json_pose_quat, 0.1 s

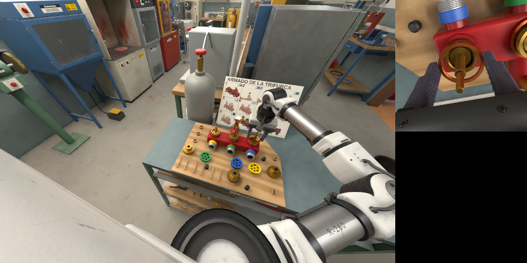R 757 -57 114, 0 0 -100, -8 100 0, 57. Base. Camera 244 32 607, 63 28 -72, 40 -92 0
{"arm": {"position": [0.757, -0.057, 0.114], "rotation": [0.000, 0.039, -0.999, 0.002], "gripper": 0.057}, "base": [0.000, 0.000, 0.000]}

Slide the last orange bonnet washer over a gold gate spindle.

{"arm": {"position": [0.757, -0.057, 0.110], "gripper": 0.054}}
